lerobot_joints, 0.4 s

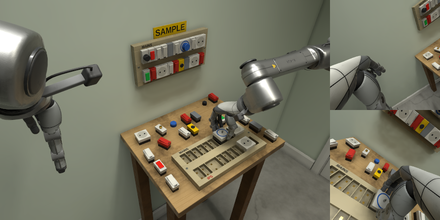R joints 70 58 -68 126 -131 82 -95, 527 -131 60, 0 3 -100, 100 -1 0, 40, tips 13 18 134, 25 74 135, 6 75 135, -12 75 131. L joints 46 90 -9 114 -94 90 -143, 502 364 315, 0 0 -100, -100 0 0, 104, tips 9 10 133, 25 -112 135, 6 -113 135, -11 -113 131. Torso joints 632. Base. Camera 140 355 605, 67 -43 -60, -56 -83 -2
{"right_j1.pos": 70.2, "right_j2.pos": 58.4, "right_j3.pos": -67.7, "right_j4.pos": 125.6, "right_j5.pos": -131.1, "right_j6.pos": 82.2, "right_j7.pos": -94.9, "right_grip.pos": 39, "right_thumb_x.pos": 13.2, "right_thumb_y.pos": 17.9, "right_thumb_z.pos": 134.1, "right_index_x.pos": 24.6, "right_index_y.pos": 73.8, "right_index_z.pos": 135.1, "right_middle_x.pos": 6.2, "right_middle_y.pos": 74.5, "right_middle_z.pos": 135.2, "right_ring_x.pos": -11.7, "right_ring_y.pos": 75.0, "right_ring_z.pos": 131.1, "left_j1.pos": 45.6, "left_j2.pos": 90.0, "left_j3.pos": -8.9, "left_j4.pos": 113.8, "left_j5.pos": -93.9, "left_j6.pos": 89.6, "left_j7.pos": -143.4, "left_grip.pos": 100, "left_thumb_x.pos": 8.8, "left_thumb_y.pos": 9.9, "left_thumb_z.pos": 133.1, "left_index_x.pos": 24.9, "left_index_y.pos": -112.5, "left_index_z.pos": 134.8, "left_middle_x.pos": 6.5, "left_middle_y.pos": -112.6, "left_middle_z.pos": 135.3, "left_ring_x.pos": -11.4, "left_ring_y.pos": -113.2, "left_ring_z.pos": 131.3, "t1.pos": 632.0, "forward.pos": 0.0, "left.pos": 0.0, "turn_left.pos": 0.0}

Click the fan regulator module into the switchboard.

{"right_j1.pos": 67.9, "right_j2.pos": 57.7, "right_j3.pos": -68.8, "right_j4.pos": 125.2, "right_j5.pos": -134.7, "right_j6.pos": 80.6, "right_j7.pos": -94.1, "right_grip.pos": 24, "right_thumb_x.pos": 16.3, "right_thumb_y.pos": 52.1, "right_thumb_z.pos": 124.8, "right_index_x.pos": 22.8, "right_index_y.pos": 54.3, "right_index_z.pos": 129.2, "right_middle_x.pos": 5.8, "right_middle_y.pos": 64.0, "right_middle_z.pos": 131.9, "right_ring_x.pos": -11.6, "right_ring_y.pos": 71.1, "right_ring_z.pos": 130.3, "left_j1.pos": 45.8, "left_j2.pos": 89.8, "left_j3.pos": -9.1, "left_j4.pos": 113.6, "left_j5.pos": -94.0, "left_j6.pos": 89.7, "left_j7.pos": -143.4, "left_grip.pos": 100, "left_thumb_x.pos": 8.8, "left_thumb_y.pos": 9.9, "left_thumb_z.pos": 133.1, "left_index_x.pos": 24.9, "left_index_y.pos": -112.5, "left_index_z.pos": 134.8, "left_middle_x.pos": 6.5, "left_middle_y.pos": -112.6, "left_middle_z.pos": 135.3, "left_ring_x.pos": -11.4, "left_ring_y.pos": -113.2, "left_ring_z.pos": 131.3, "t1.pos": 631.9, "forward.pos": 0.0, "left.pos": 0.2, "turn_left.pos": 0.0}
